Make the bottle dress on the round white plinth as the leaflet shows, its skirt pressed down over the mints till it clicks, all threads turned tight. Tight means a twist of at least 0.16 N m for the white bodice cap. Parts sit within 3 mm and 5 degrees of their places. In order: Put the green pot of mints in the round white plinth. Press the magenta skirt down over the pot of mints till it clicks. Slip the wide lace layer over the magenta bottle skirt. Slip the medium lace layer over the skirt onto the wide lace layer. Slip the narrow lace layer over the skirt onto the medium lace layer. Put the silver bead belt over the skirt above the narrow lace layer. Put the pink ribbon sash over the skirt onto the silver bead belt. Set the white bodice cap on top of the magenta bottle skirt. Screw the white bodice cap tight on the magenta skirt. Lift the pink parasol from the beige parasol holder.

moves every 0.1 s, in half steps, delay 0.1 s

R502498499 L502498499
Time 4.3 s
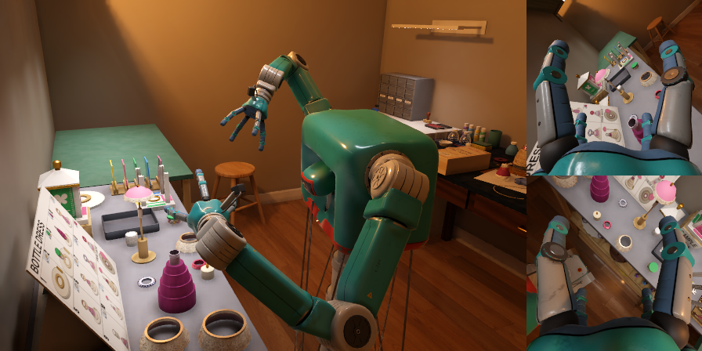C520 R484584571461573445451534580126t500427623i572500623m500572623r428500623e527544670 L465597473472507596596498528126t500573623i573500623m500427623r427500623e538638421

R502494499 L502494499
R503482501e498490501 L502482499e503482494
R501468502e501472502 L501466502e506462490
R501456502e508452498 L501454502e506450490
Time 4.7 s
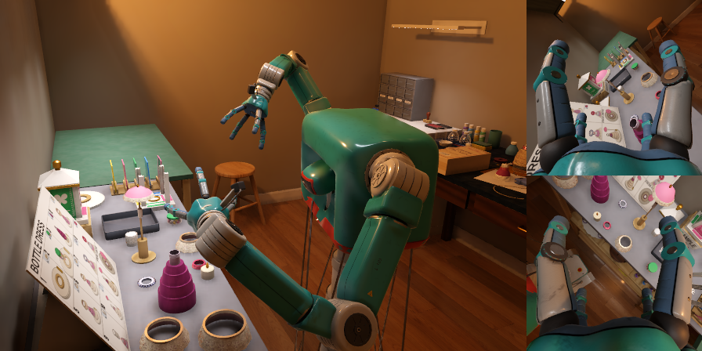C520 R484582571461573445451534580126t500427623i572500623m500572623r428500623e527543670 L465595472472507596596498528126t500573623i573500623m500427623r427500623e538636421

R503446501e513444495 L503448501e503448492
R502444499e513444495 L502446499e501448493
R500452500e509448495 L502452499e502452495
R500458500e507450496 L500456500e503456496
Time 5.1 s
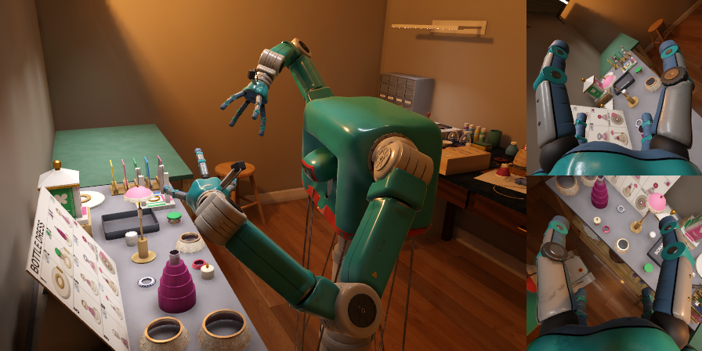C520 R484571571461573445451534580126t500427623i572500623m500572623r428500623e529532669 L465584472472508596596498528126t500573623i573500623m500427623r427500623e538625419

R502458499e508452498 L501458502e504458498
R503458501e508452498 L501458502e504458498
R503458501e508452498 L502460499e504458498
R500458500e507450496 L502458499e504456498
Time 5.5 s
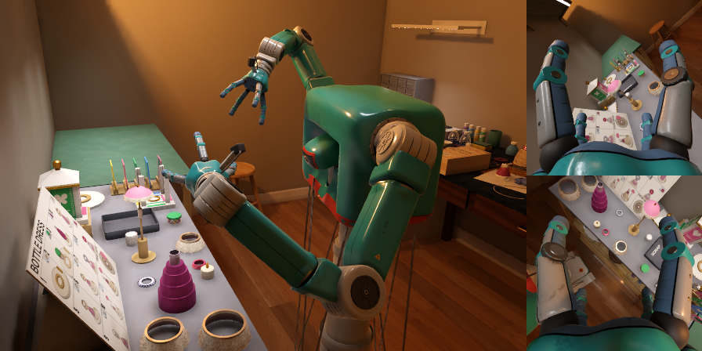C520 R484563571461573445451534580126t500427623i572500623m500572623r428500623e531521668 L465575473472507596596498528126t500573623i573500623m500427623r427500623e538615418

R500458500e507448496 L502456499e503456496
R500456500e509448495 L500456500e503456496
R503460501e507452496 L500462500e505458497
R503470501e504454498 L501470502e509462500
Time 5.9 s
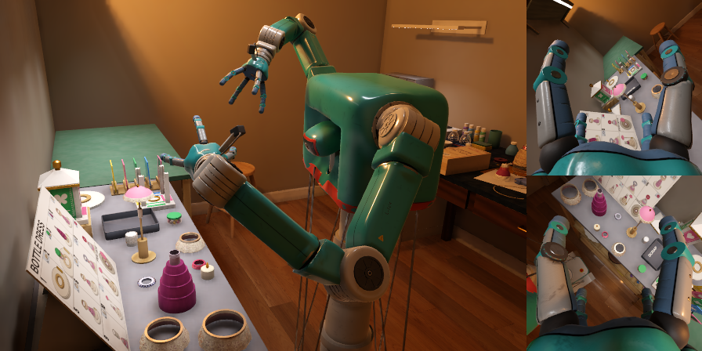C520 R483554571461573445451534580126t500427623i572500623m500572623r428500623e532510668 L465567473472507596596498528126t500573623i573500623m500427623r427500623e539606417

R502484499e501470497 L503484501e508476498
R500494500e499490498
hold
L500494500
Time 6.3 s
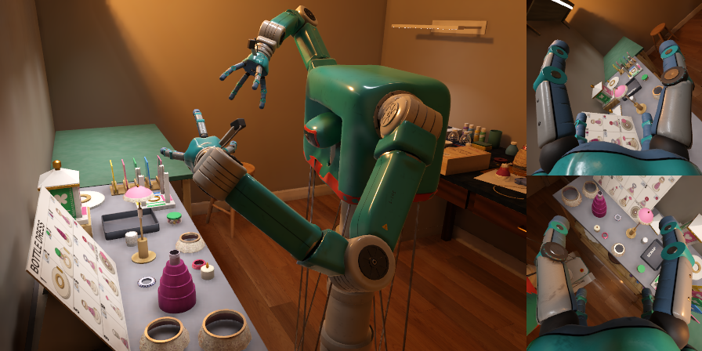C520 R484552571461574445451534580126t500427623i572500623m500572623r428500623e533504667 L465564473472507596596497528126t500573623i573500623m500427623r427500623e540601417

hold
hold
hold
L500492504503500501500
L498486510505500502500e499498498
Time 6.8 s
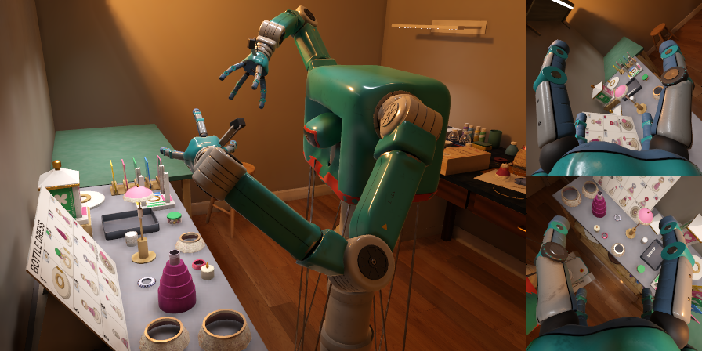C520 R483551571461573445451534580126t500427623i572500623m500572623r428500623e533504667 L465564473472507596596498528126t500573623i573500623m500427623r427500623e540600417

L499478516508498503500e501492493
L497472520511498503500e500490491
L497466524514498502500e497490490
L496462527518496500500e499488489
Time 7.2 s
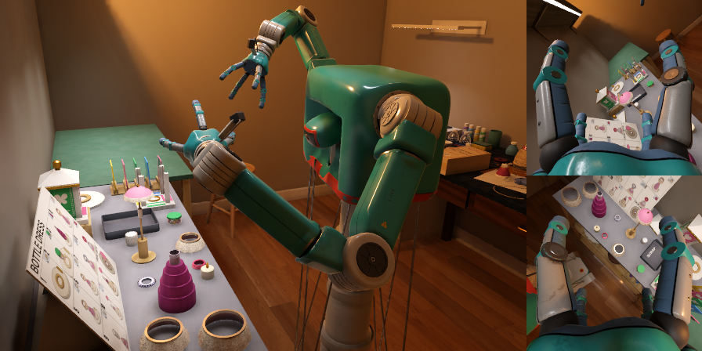C520 R484551571461573445451534580126t500427623i572500623m500572623r428500623e533504667 L464559476471500596596497529126t500573623i573500623m500427623r427500623e540599416

L495458530522494500500e500486487
L493456531526494498500e500482487
L492458529527492495500e499480485
L490460528527490491500e499480485
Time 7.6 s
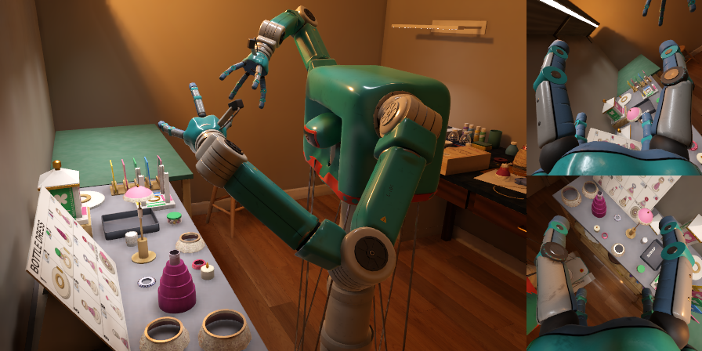C520 R483551571461573445451534580126t500427623i572500623m500572623r428500623e533504667 L462550483467484593594491532126t500573623i573500623m500427623r427500623e539596413

L486468525529488487500e500478482
L482474521531486482500e500476482
L478486514529482478500e502476481
L475498508526478473500e502476483
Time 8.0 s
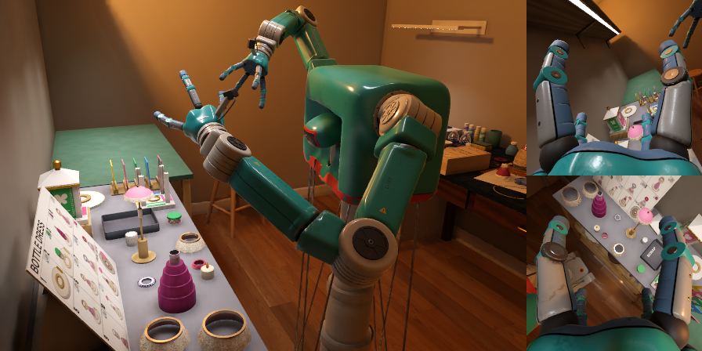C520 R483551571461573445451534580126t500427623i572500623m500572623r428500623e533504667 L459544487456469585589473536126t500573623i573500623m500427623r427500623e539591410

L471512501524474467500e504474482
L469528493522472464500
L468546485518468461500e506472481
L470562477515466459500e505474484
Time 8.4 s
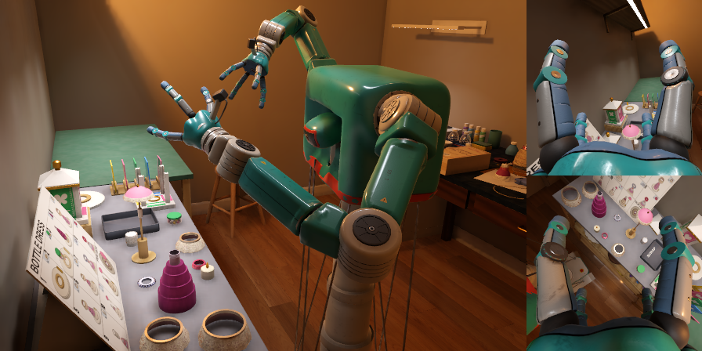C520 R483551571461573445451534580126t500427623i572500623m500572623r428500623e533504667 L452548487434469568571446544126t500573623i573500623m500427623r427500623e540585406

L475578470508464455500e507472483
L485586463507462456500e507472483
L495592455499462455500e506472486
L504596451495462455500e508472485
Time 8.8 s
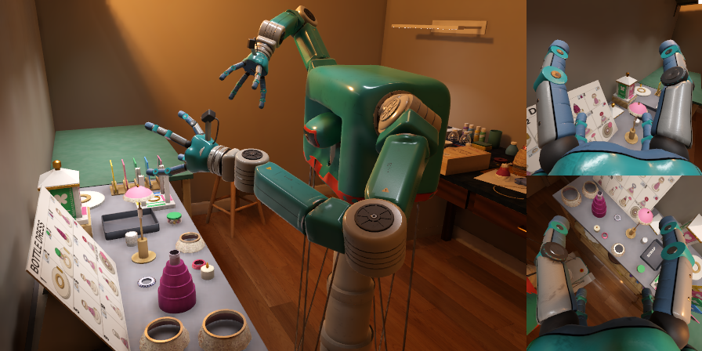C520 R483551571461574445451534580126t500427623i572500623m500572623r428500623e533504667 L446566480412491546536425555126t500573623i573500623m500427623r427500623e541579402

L515596447493462456500e507474487
L525592444491464460500e507476487
L531584443488466463500e509478486
L535574446487470466500e506478490
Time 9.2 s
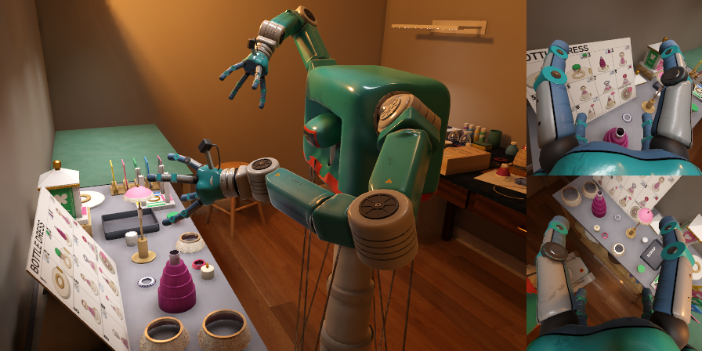C520 R483551571461574445451534580126t500427623i572500623m500572623r428500623e533504667 L449588468405522520496423564126t500573623i573500623m500427623r427500623e543574399

L538564451488474468500
L538554456488478472500
L534542462489482479500
L527532470491486482500e501490497
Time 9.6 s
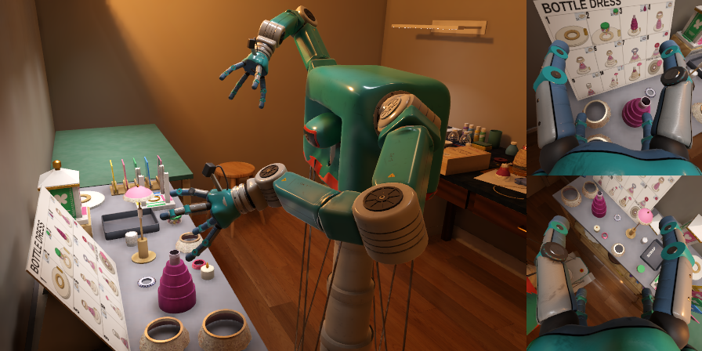C520 R483551571461573445451534580126t500427623i572500623m500572623r428500623e533504667 L457602457410543500468433567126t500573623i573500623m500427623r427500623e545571397

L521520480494490488500e500488496
L512508489496494493500
hold
L502498499
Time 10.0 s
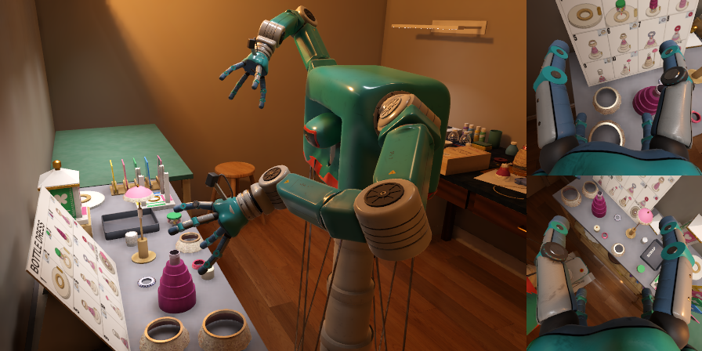C520 R483551571461573445451534580126t500427623i572500623m500572623r428500623e533504667 L461607453414550492459439567126t500573623i573500623m500427623r427500623e545569396

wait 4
L501496502
L501494502
hold
hold
L502498499
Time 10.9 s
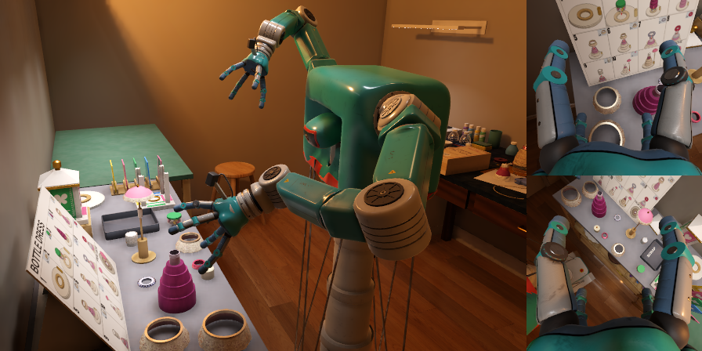C520 R483551571461573445451534580126t500427623i572500623m500572623r428500623e533504667 L461606453414550493459439567126t500573623i573500623m500427623r427500623e545569396

hold
B499500496
B498500489
B497500479
L504496503 B496500469
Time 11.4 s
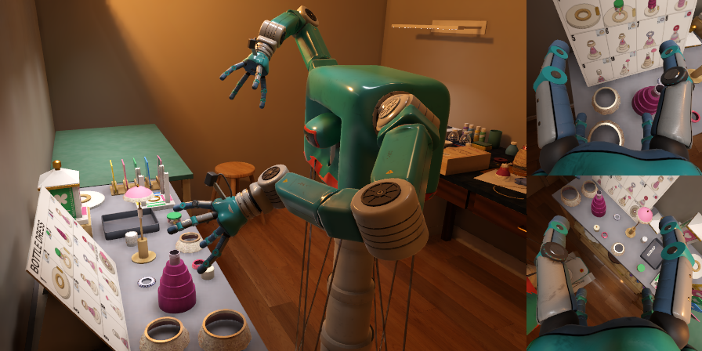C520 R484551573460574445452534581126t500427623i572500623m500572623r428500623e534504667 L460607454414550494460439568126t500573623i573500623m500427623r427500623e545568396

R505496502 L502496504 B494499462
B492498455
B491497447
B491496439
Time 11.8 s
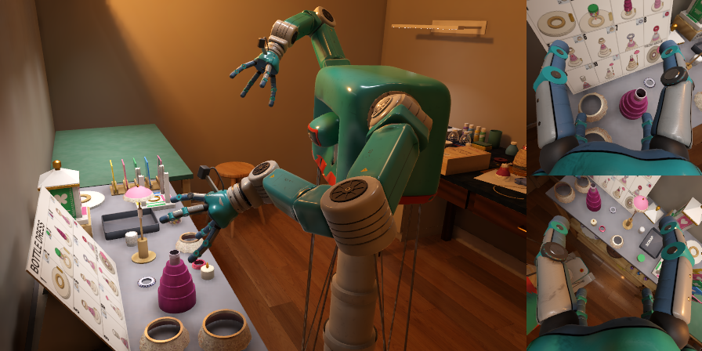C520 R492551581454573450461534586126t500427623i572500623m500572623r428500623e549504670 L454606466413550503467439572126t500573623i573500623m500427623r427500623e533569399

B490495432
L498498501 B488494424
R501498502 L499498503 B487493415
B487492408
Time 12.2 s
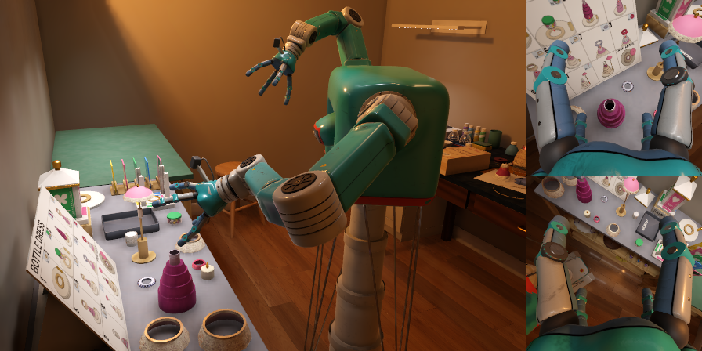C520 R504551592447573458475534591126t500427623i572500623m500572623r428500623e575504670 L448606485415550517479439576126t500573623i573500623m500427623r427500623e516569405

B488491401
R500498500500502500500 B488490395
R500498500 B488489392
L500498500 B488487393
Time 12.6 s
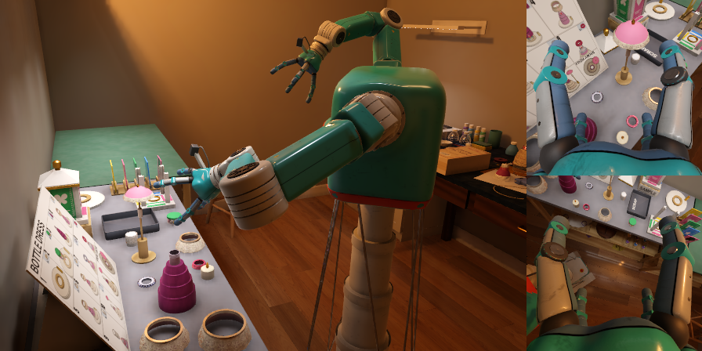C520 R524551604438573471497534594126t500427623i572500623m500572623r428500623e609505664 L445606512421550536497439579126t500573623i573500623m500427623r427500623e494569419

B488485393
B488484394
B488482395
B488481399
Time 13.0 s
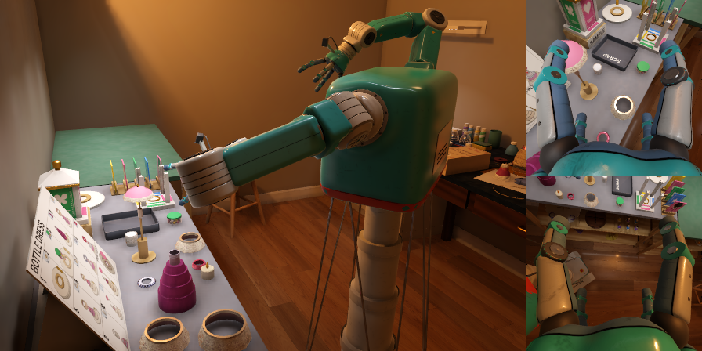C520 R546551612433573487520534592126t500427623i572500623m500572623r428500623e643505650 L447606541432550554516439577126t500573623i573500623m500427623r427500623e472569439

B488479404
B488477407
B489476413
R500498500 B489474419
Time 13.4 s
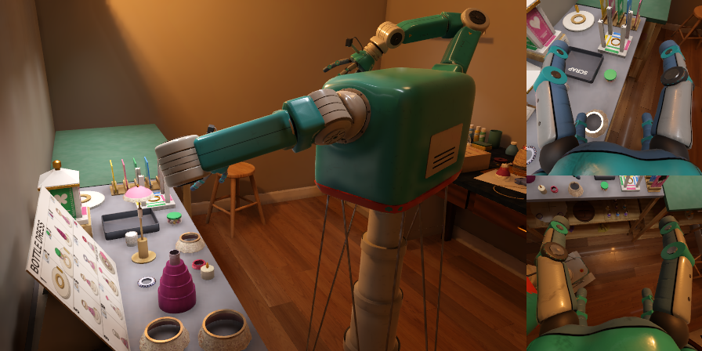C520 R568551615432573503541534585126t500427623i572500623m500572623r428500623e675505626 L456606569447550568534439571126t500573623i573500623m500427623r427500623e454569468

L500498500 B490473428
B490471436
B491470446
L499498498 B492469457
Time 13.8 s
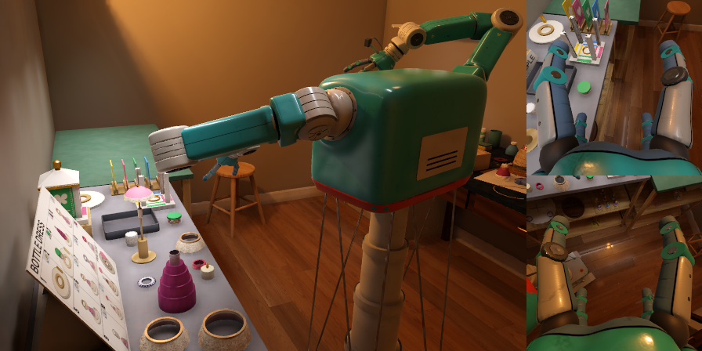C520 R580551614433573512552534578126t500427623i572500623m500572623r428500623e687505613 L463606584456550575543439566126t500573623i573500623m500427623r427500623e449569482

R498498501500498500500 B493468466
L499498498 B495467478
hold
B500465501
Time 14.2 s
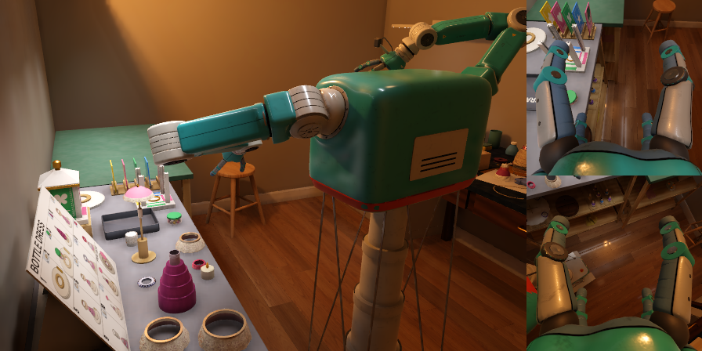C520 R588551614434573518558534574126t500427623i572500623m500572623r428500623e694505602 L468606594463550578549438562126t500573623i573500623m500427623r427500623e445569495

B505465506
L500498500 B513465516
R496500505 B519465521
L496500502 B526466521
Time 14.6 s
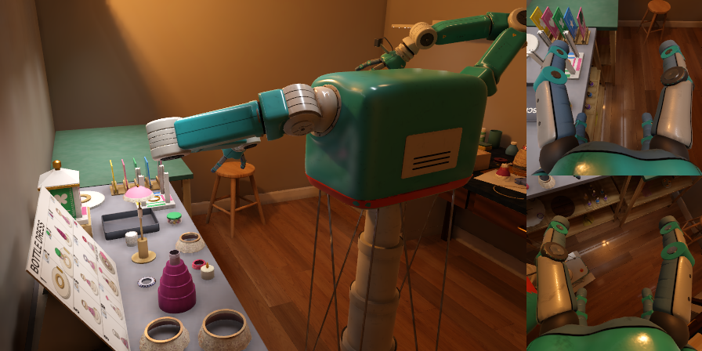C520 R588551619435573520560534572126t500427623i572500623m500572623r428500623e694505602 L468606602465550579550439561126t500573623i573500623m500427623r427500623e442569503

B532467522
B538467522
B544468522
B550469522
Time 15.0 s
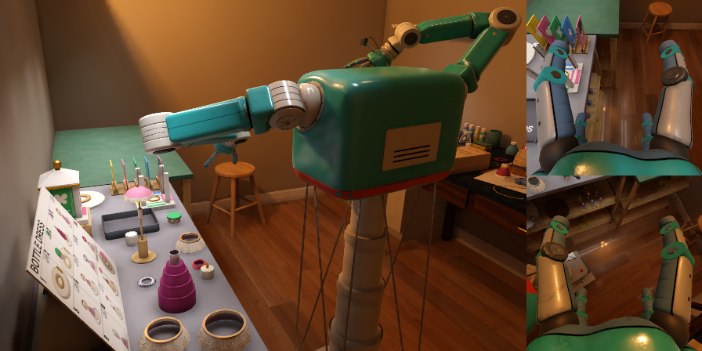C520 R579551633435573520560534572126t500427623i572500623m500572623r428500623e687504615 L460606617465550579550438561126t500573623i573500623m500427623r427500623e434569516

B555470522
B559471522
B563472522
B566474523
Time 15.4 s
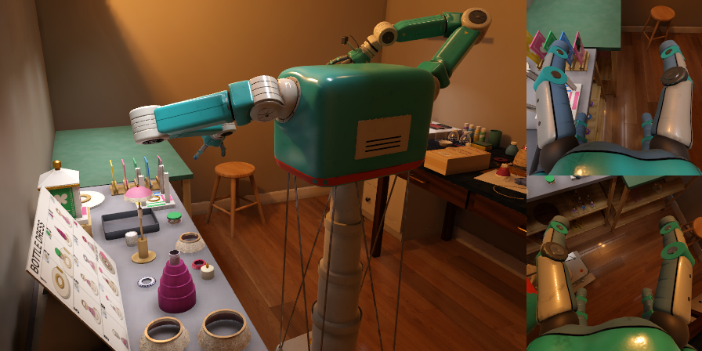C520 R567551656435573520560534572126t500427623i572500623m500572623r428500623e675504637 L447606639465550579550439561126t500573623i573500623m500427623r427500623e422569538

B568475523
B569476523
B570477523
B571479523
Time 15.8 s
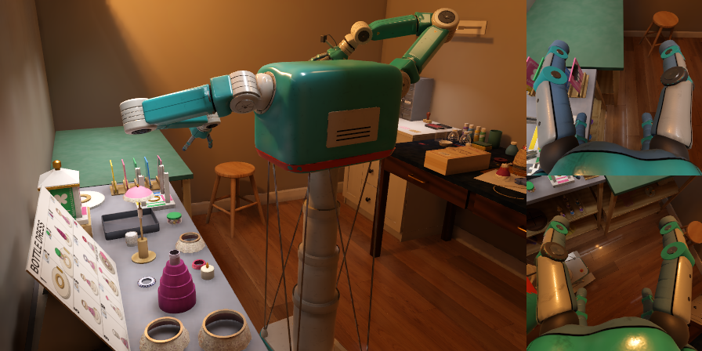C520 R552551683435573520560534572126t500427623i572500623m500572623r428500623e660504663 L432606666465550579550439561126t500573623i573500623m500427623r427500623e408569565

B570480523
B569481523
B567482523
B565483523
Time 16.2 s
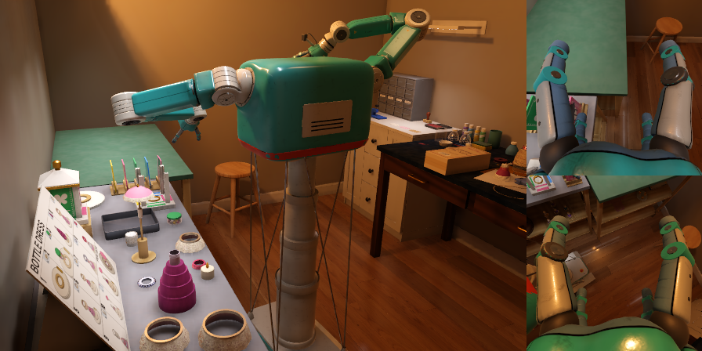C520 R537551710435573520560534572126t500427623i572500623m500572623r428500623e645504691 L417606694465550579550439561126t500573623i573500623m500427623r427500623e393569592

B562484523
B558485523
B554486524
R502496495 L500496496 B549487524
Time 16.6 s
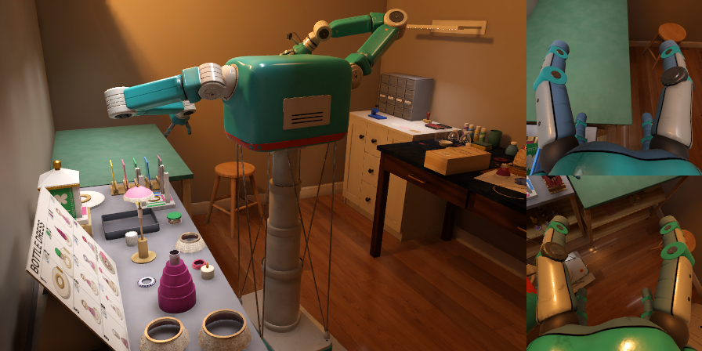C520 R524551734435573519560534572126t500427623i572500623m500572623r428500623e632504715 L404606717465550579550439561126t500573623i573500623m500427623r427500623e380569616

B543488524
B538489524
B532489524
B525490524
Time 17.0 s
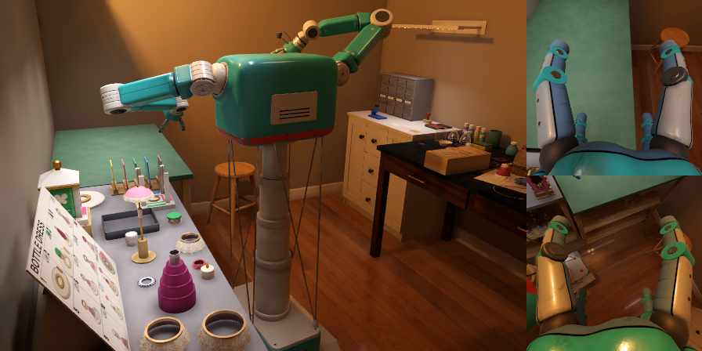C520 R515551750435573519560534572126t500427623i572500623m500572623r428500623e622504732 L395606733465550579550439561126t500573623i573500623m500427623r427500623e370568633

B519490524
B512490524
B505490523
B500491521
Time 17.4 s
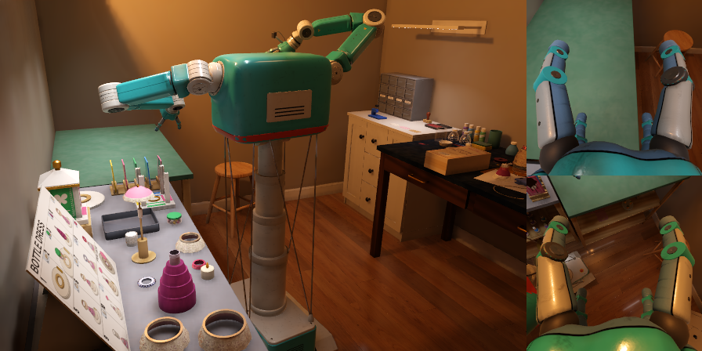C520 R509551757435573518558534574126t500427623i572500623m500572623r428500623e617504742 L390607738463550578549439562126t500573623i573500623m500427623r427500623e366568639

B498492524
B498493535
B499493548
R496498502 B499494561
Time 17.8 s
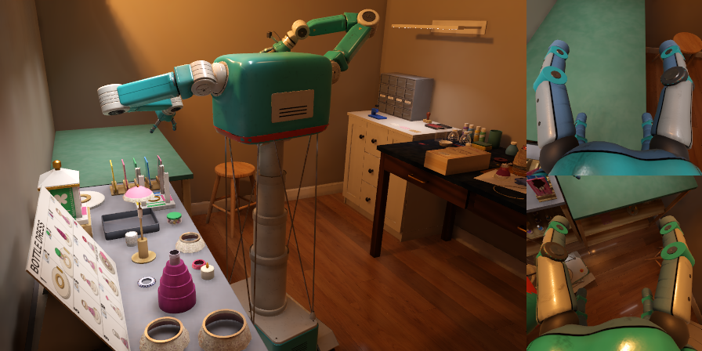C520 R503551756433573512552534578126t500427623i572500623m500572623r428500623e612504751 L385606727457550575544439566126t500573623i573500623m500427623r427500623e369568629

L499498498 B499495570
B499497571
B500499569
L498498501500498500500 B500500566
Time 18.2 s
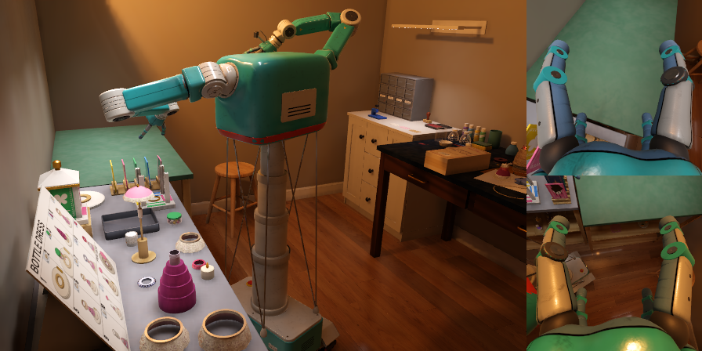C520 R487551754432573499536534587126t500427623i572500623m500572623r428500623e595504769 L378606703443550566530439573126t500573623i573500623m500427623r427500623e380568604

B500501558
B500503544
L503498501 B501504528
hold
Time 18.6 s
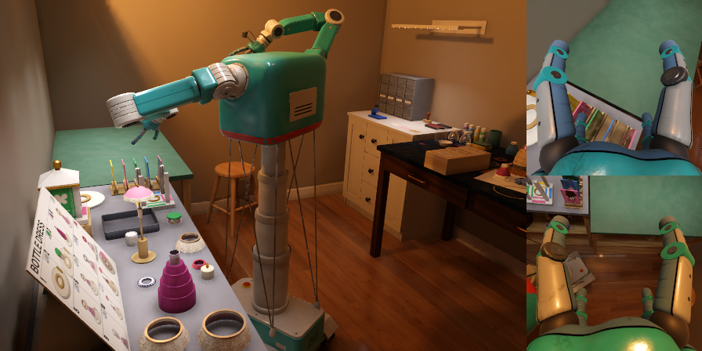C520 R475551751433573489523534591126t500427623i572500623m500572623r428500623e579504782 L374606684434550556518438577126t500573623i573500623m500427623r427500623e393568585

R500500500 L499500503500502500500
hold
R505496497
L502496499
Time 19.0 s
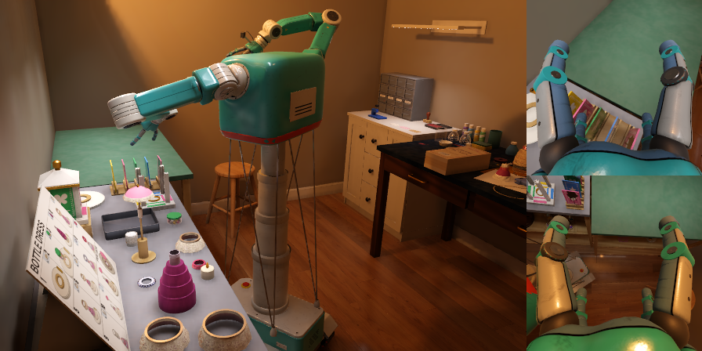C520 R474551751433573488522534592126t500427623i572500623m500572623r428500623e576504784 L374606683434550556518438577126t500573623i573500623m500427623r427500623e394569583

hold
hold
hold
hold
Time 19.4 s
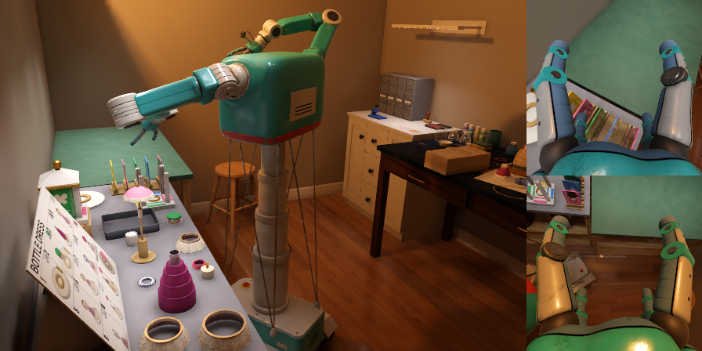C520 R474551751433573488521534592126t500427623i572500623m500572623r428500623e576504784 L374606683434550556518438577126t500573623i573500623m500427623r427500623e394568583

hold
L498502479t500495500i495500500m500505500r505500500 B500500500
L493508452500498500500t500488500i488500500m500512500r512500500
L491514421499494498500t500488500i488500500m500512500r512500500
